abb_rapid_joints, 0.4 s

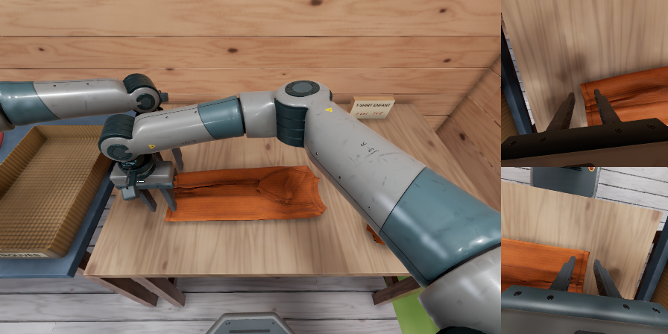R joints 81 -14 -97 84 -98 85 -81, 457 233 872, 0 0 -100, -1 100 0, 44. L joints 88 42 -103 102 85 -76 -119, 602 239 871, 0 -1 -100, 1 -100 1, 47. Torso joints 720. Base. Camera 132 1 1439, 63 -2 -78, -2 -100 0
T_ROB_R: MoveAbsJ [81.1,-14.1,-96.7,84.0,-98.3,84.8,-81.4], vmax, fine, tool0;
T_ROB_R: g_MoveTo 44.2;
T_ROB_L: MoveAbsJ [87.6,42.5,-102.6,101.9,85.3,-76.3,-119.2], vmax, fine, tool0;
T_ROB_L: g_MoveTo 46.9;
Set_torso [720.0];
Set_base [0.0,0.0,0.0];

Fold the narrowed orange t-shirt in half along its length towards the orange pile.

T_ROB_R: MoveAbsJ [80.1,-15.3,-98.2,81.6,-98.7,84.9,-82.3], vmax, fine, tool0;
T_ROB_L: MoveAbsJ [85.7,42.8,-102.4,101.1,84.8,-74.1,-120.2], vmax, fine, tool0;
